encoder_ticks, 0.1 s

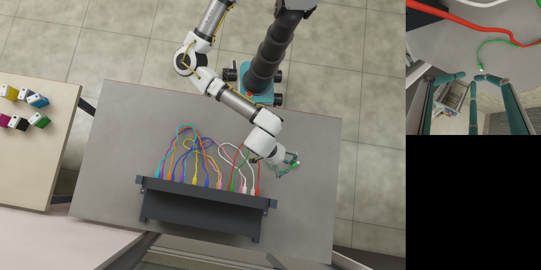R joints 46 33 -59 100 69 -65 -116, 600 7 129, 14 57 -81, -98 21 -2, 18, tips 0 -29 199, 8 4 200, -7 4 199. Torso joints 543. Base. Camera 713 -332 1218, -20 -1 -98, -3 100 0
2568,2424,1380,3185,2832,1304,727,18,0,-29,199,8,4,200,-7,4,199,543,0,0,2048

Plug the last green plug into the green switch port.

2594,2372,1357,3078,2919,1285,536,17,0,-29,199,8,4,199,-7,4,199,543,0,0,2048
